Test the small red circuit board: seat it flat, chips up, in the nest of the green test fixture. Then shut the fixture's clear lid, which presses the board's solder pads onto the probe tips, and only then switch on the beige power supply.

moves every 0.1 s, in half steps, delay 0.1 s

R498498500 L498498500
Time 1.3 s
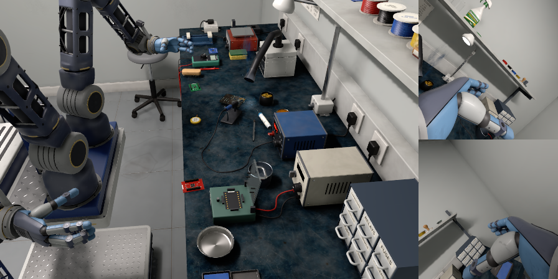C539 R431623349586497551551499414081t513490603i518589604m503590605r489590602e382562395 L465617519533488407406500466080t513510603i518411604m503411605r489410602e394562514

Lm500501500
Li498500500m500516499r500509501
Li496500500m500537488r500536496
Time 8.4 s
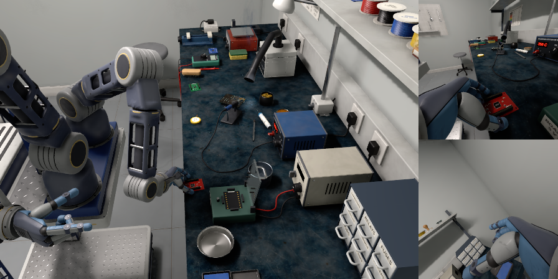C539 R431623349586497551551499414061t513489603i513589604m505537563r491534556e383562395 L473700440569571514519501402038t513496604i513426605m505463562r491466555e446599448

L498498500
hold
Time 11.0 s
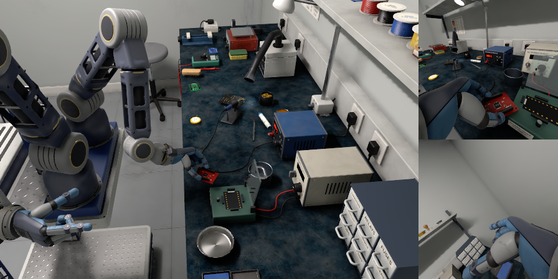C539 R431623349586497551551499414061t513489603i513589604m505537563r491534556e383562395 L486682435562571466452500412025t513487605i512437605m505462553r491464547e436580465

L526482494500538500500
L526482494498536500500
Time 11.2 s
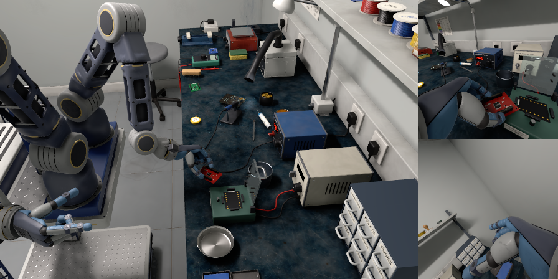C539 R431623349586497551551499414061t513489603i513589604m505537563r491534556e383562395 L490679434554571456437500423025t513487605i512437605m505462553r491464547e434576471

L526484494498536500500
L526488494500536500500
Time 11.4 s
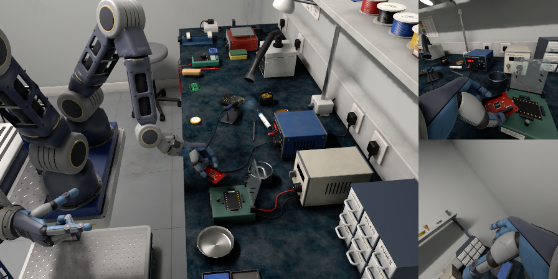C539 R431623349586497551551499414061t513489603i513589604m505537563r491534556e383562395 L492678433549571450429499430025t513487605i512437605m505462553r491464547e434576473

L528490494500536498500
L528492494498538498500
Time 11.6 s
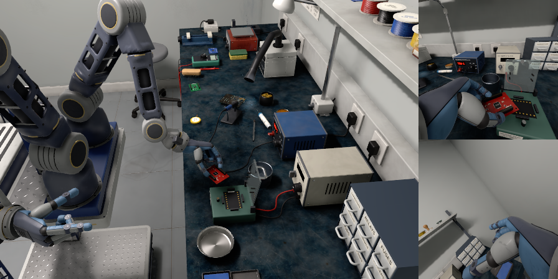C539 R431623349586497551551499414061t513489603i513589604m505537563r491534556e383562395 L496677432540571442418500443025t513487605i512437605m505462553r491464547e434575479

L528496492498538500500
L528498492500536500500
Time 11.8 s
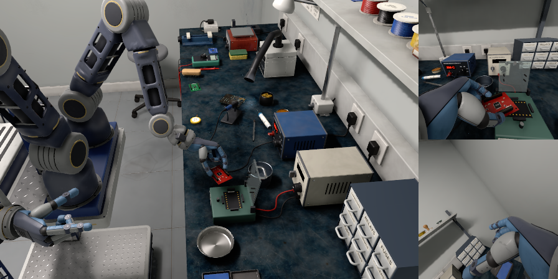C539 R431623349586497551551499414061t513489603i513589604m505537563r491534556e383562395 L498677432534571438412500452025t513487605i512437605m505462553r491464547e435575482

L526498492500536500500
L526500492500538500500
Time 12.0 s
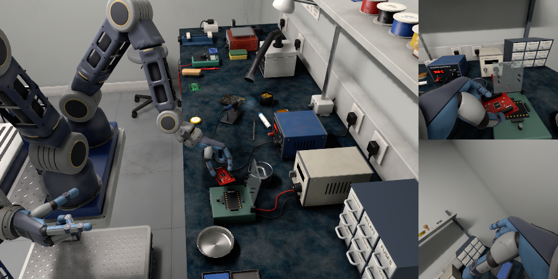C539 R431623349586497551551499414061t513489603i513589604m505537563r491534556e383562395 L501677430524571434406500465025t513487605i512437605m505462553r491464547e437576486

L526500492498536500500
L522500494498530500500
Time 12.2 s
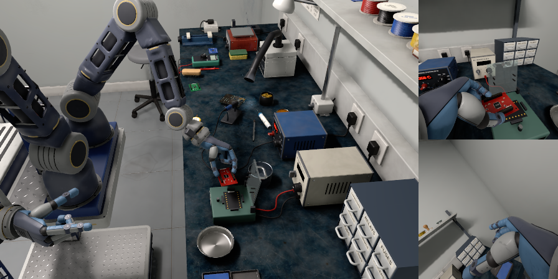C539 R431623349586497551551499414061t513489603i513589604m505537563r491534556e383562395 L504677429515571431402499479025t513487605i512437605m505462553r491464547e440579492

L516500496500522498500
L508498498500512498500
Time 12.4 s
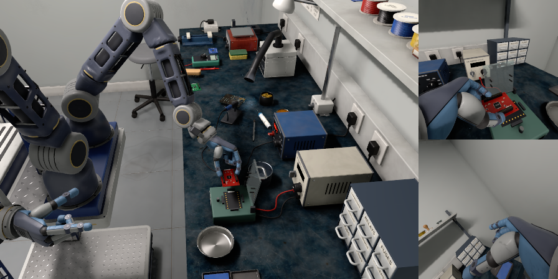C539 R431623349586497551551499414061t513489603i513589604m505537563r491534556e383562395 L506677429507571430401499489025t513487605i512437605m505462553r491464547e443582498

hold
hold
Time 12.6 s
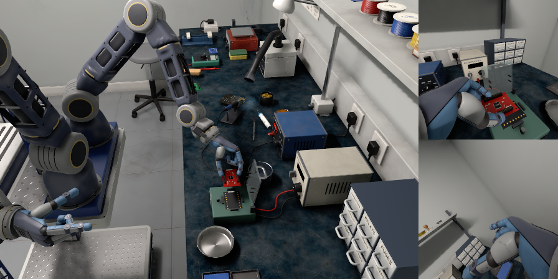C539 R431623349586497551551499414061t513489603i513589604m505537563r491534556e383562395 L507677429505571429400500492025t513487605i512437605m505462553r491464547e445583500

hold
L498510490
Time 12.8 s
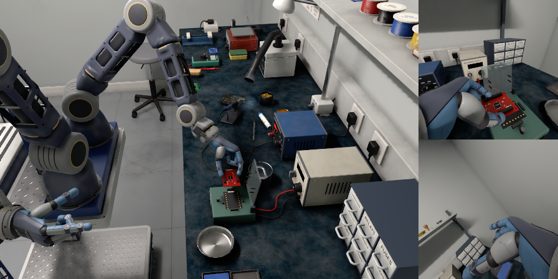C539 R431623349586497551551499414061t513489603i513589604m505537563r491534556e383562395 L507677428505571429400500492025t513487605i512437605m505462553r491464547e445583500

L500520480
L502526474
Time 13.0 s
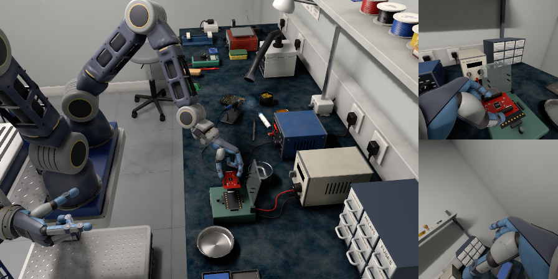C539 R431623349586497551551499414061t513489603i513589604m505537563r491534556e383562395 L507679427505571429400500492025t513487605i512437605m505462553r491464547e446584500

L502530474
L502530474
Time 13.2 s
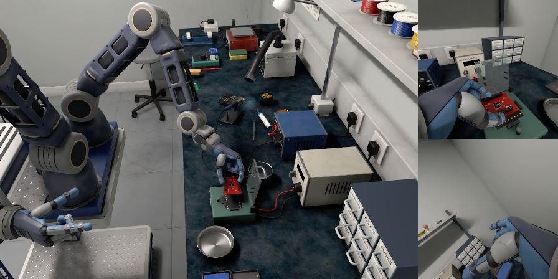C539 R431623349586497551551499414061t513489603i513589604m505537563r491534556e383562395 L507682424505571429400500492025t513487605i512437605m505462553r491464547e448586497

L502528478
L500520484
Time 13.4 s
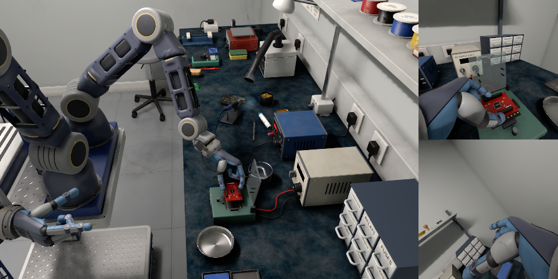C539 R431623349586497551551499414061t513489603i513589604m505537563r491534556e383562395 L508687421505571429400500492025t513487605i512437605m505462553r491464547e452590493

L498512490
L498510494
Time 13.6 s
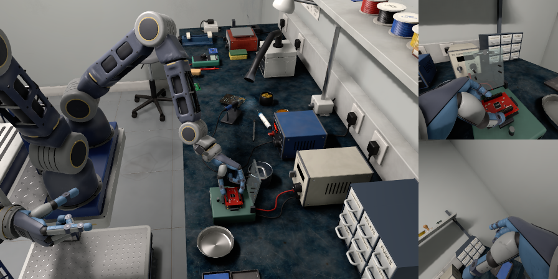C539 R431623349586497551551499414061t513489603i513589604m505537563r491534556e383562395 L508688420505571429400500492025t513487605i512437605m505462553r491464547e453591493

L500510496
L500506498
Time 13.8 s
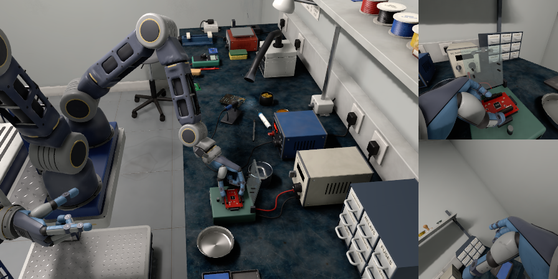C539 R431623349586497551551499414061t513489603i513589604m505537563r491534556e383562395 L508690419505570429400500492025t513487605i512437605m505462553r491464547e454593492

hold
hold
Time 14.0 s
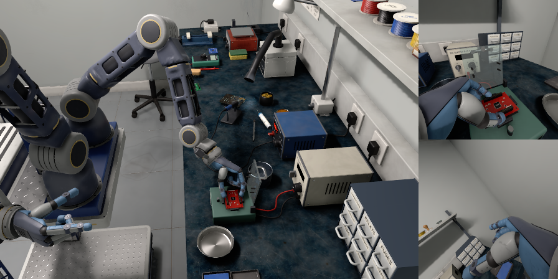C539 R431623349586497551551499414061t513489603i513589604m505537563r491534556e383562395 L508690419506570429400500492025t513487605i513438605m505462553r491464547e454593491

hold
Lt499482497
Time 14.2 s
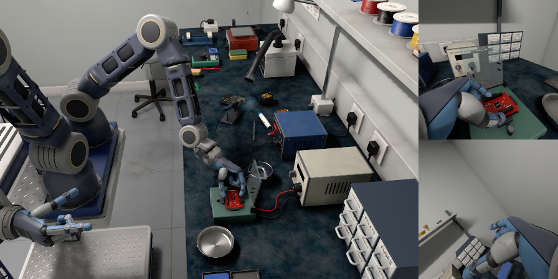C539 R431623349586497551551499414061t513489603i513589604m505537563r491534556e383562395 L508690419506570429400500492025t513487605i513438605m505462553r491464547e454593491

R502500502500500502500t500509501i500492501 L496500500500502500500t499489498i501511498
R516504506500498510500t500512501i500489501 Lt500498500i500502500
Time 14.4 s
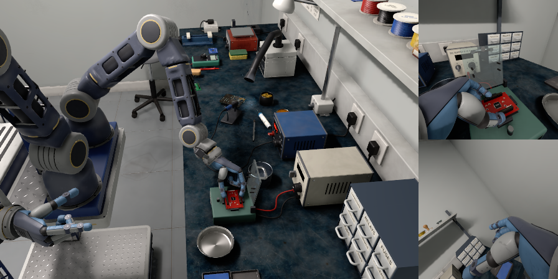C539 R432623349586498551551499414060t513490603i513588604m505537563r491534556e383562395 L508690419506570429400500492025t513487605i513438605m505462553r491464547e454593491

R532510510498496518500t500514501i500486501 Lt500502500i500498500
R548516514498496526500t500506501i500494501 Lt500502500
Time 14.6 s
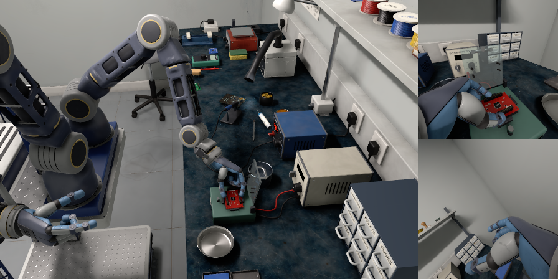C539 R434624350585502552552501414046t513499605i513579605m505537563r491534556e383562396 L508690419505570429400500493026t514489605i513437605m505462553r491464547e454593492

R558518516498496532500t500502500i500497500 Li500498500
R564518518498494534500t500507500i500494500m500500499
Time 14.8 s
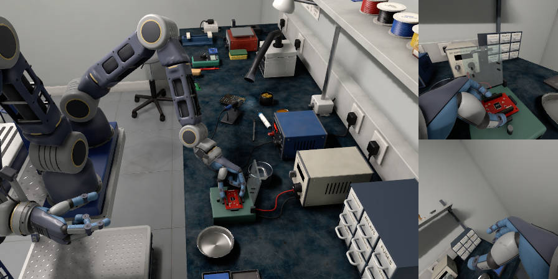C539 R440627352584512553553506415040t513503605i513575606m505537563r491534556e385561399 L508690419505570429400500493028t514490605i513437605m505462553r491464547e454593492

R566520518498494534500t501519499i501482499m500500497r500500498
R570520520496494534500t500501500i500499500m501500500r501500500 Lt499500500
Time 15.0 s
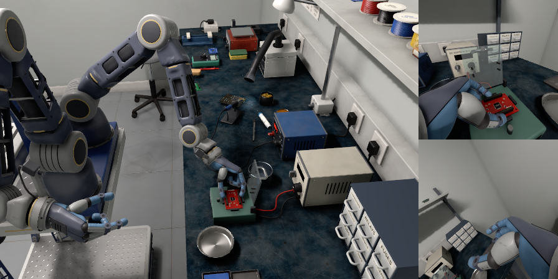C539 R448629354580523555554513417034t513507605i513571606m505537562r491534555e388560404 L508690419505570429400500493028t514490604i513436605m505462553r491464547e454593492

R574520524494492534500t500496500m500500501r500500501 L496496504i499498500
R578522528494492534500r500500501 L496484512
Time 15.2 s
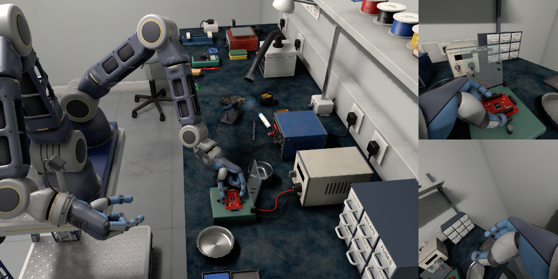C539 R456632356575534557554518418027t513512605i513566606m506537561r492534555e390559407 L508690419505570429400500493028t514490605i513436605m505462553r491464547e454593492

R580522534492492532500 L494468526i500498500
R582522542492494530500 L488452544t500498500m500501503r500501503
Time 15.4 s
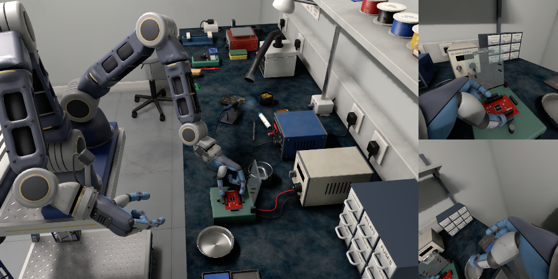C539 R465635359568545558554523419034t513507605i513571606m505537562r492534556e392559409 L508688420505570429400500493029t513490604i512435605m505462553r491464547e453592493

R582522550490494528500 L482442558m500501506r500502505
R578520558486494524500 L478438570m500501506r500502505
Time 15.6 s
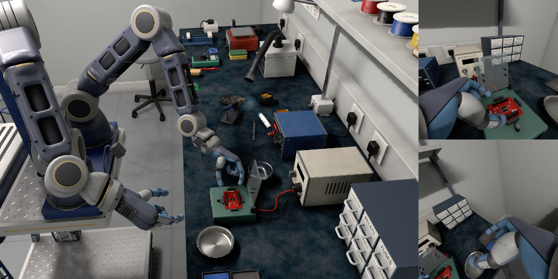C539 R474638365561554558553527420035t513507605i513572606m505537562r492534556e394559411 L506682426505570429400500493028t513489605i513434605m505463554r491465549e450588497

R574520566486496520500 L476436578m500500505r500501505
R570520572484496516500 L474440584t499499500m500500504
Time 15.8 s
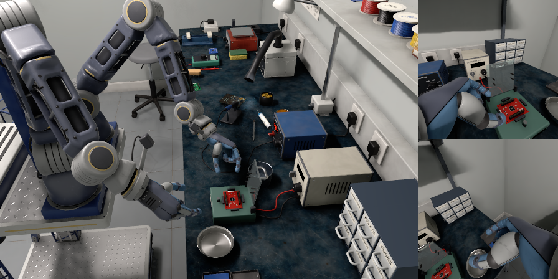C539 R483641371554562557553527420035t513507605i513572606m505537562r492534556e395559412 L504675434505571429400500493027t513489605i513434605m505464559r491466552e443583503

R566518576482498510500 L474448588
R564516578480500506500 L476456592r500500501
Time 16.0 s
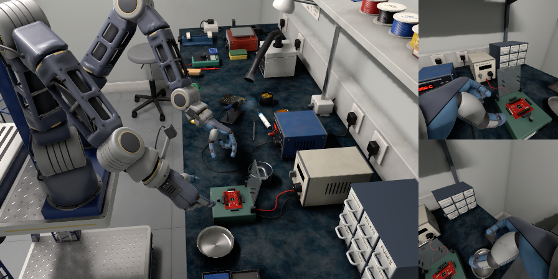C539 R491644379550569553553525419035t513507605i513572606m505537562r492534556e397559412 L501669444505571429400500493027t513488605i513434605m505464561r491467555e435578511

R558512572480502504500 L480464588m500500501
R542510556482502502500e516502488 L484476568
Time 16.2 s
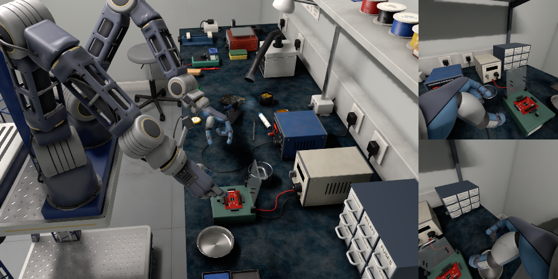C539 R498646388548573548552520417035t513507605i513572606m505537562r492534556e399559413 L499665454505571429400500493027t512488605i513434605m505464562r491467555e428576521

R528506542486502500500e510504476 L488482552
R524502536488504498500e512504480 L488484546
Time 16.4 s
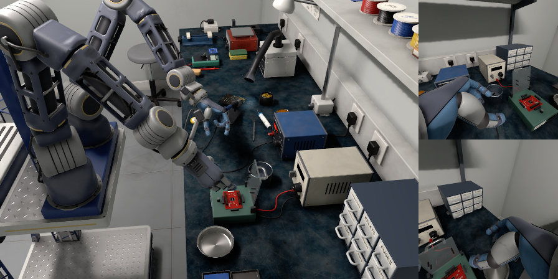C539 R503647394548577542551514415035t513507605i513572606m505537562r492534556e402560410 L497662462505571429400500493027t512488605i513434605m505464562r491467555e420577531

R528502540488504496500 L488484550
R538508558484504498500 L484480568
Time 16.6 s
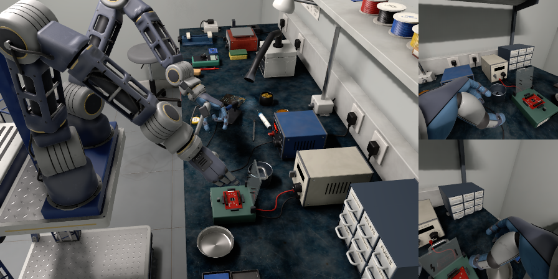C539 R505647398549578538550510414035t513507605i513572606m505537562r492534556e403560409 L496661466505571429400500493027t512488605i513434605m505464562r491467555e418577534

R546514570482504500500 L480474588
R550518568484504502500 L480470598
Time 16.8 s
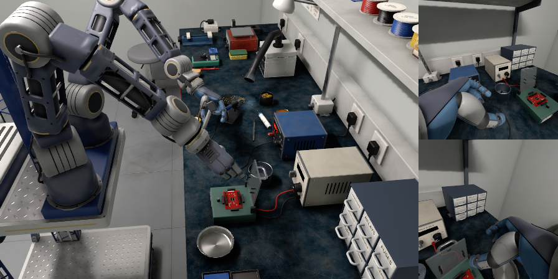C539 R510649405550580532549505413035t513507605i513572606m505537562r492534556e407561408 L494658474505571429400500493027t512488605i513434605m505464562r491467555e412580542

R550520554488502504500 L480468598
R538518536494500506500 L480470594
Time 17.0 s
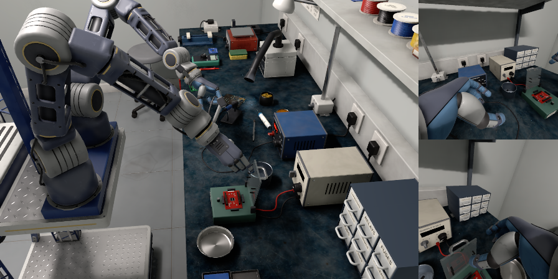C539 R516651412549582527548500412035t513507605i513572606m505537562r492534556e414563405 L492655485505571429400500493027t512488605i513434605m505464562r491467555e403587553

R522512520498500504500 L480474582
R508504510 L486482560
